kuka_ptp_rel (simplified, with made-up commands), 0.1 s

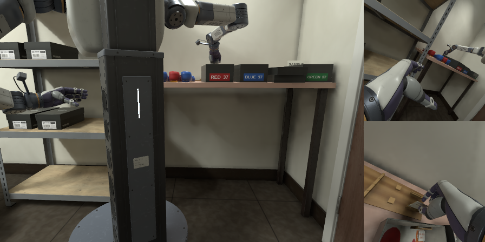R joints 42 96 -50 81 69 -48 42, 468 -735 905, 6 -7 -100, 72 -69 9, 5, tips 15 32 124, 16 61 125, 6 44 75, -10 40 67, -22 39 60. L joints -37 37 -4 115 131 -57 -46, 237 122 764, -30 -93 -23, -87 36 -34, 96, tips 15 12 123, 21 -106 124, 4 -106 125, -13 -107 122, -28 -104 102. Torso joints 601. Base. Camera -727 171 854, 85 -47 -21, -49 -87 0

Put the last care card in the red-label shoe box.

R: GRIP(5.6)
